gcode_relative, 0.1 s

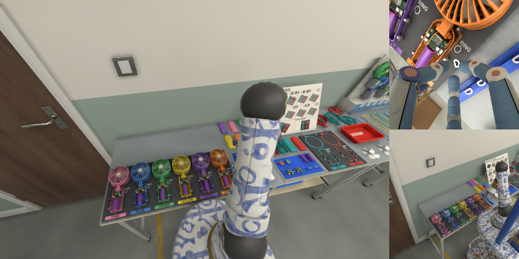R 359 -148 47, -4 42 -91, 13 -90 -42, 17, tips 0 -17 147, 14 8 147, -14 8 146. Base. Camera 40 134 731, 67 -14 -73, -20 -98 0

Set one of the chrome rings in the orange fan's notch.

G91 G1 X0.7 Y-0.9 Z-1.0 A-0.7 B0.0 C4.1 S16.5
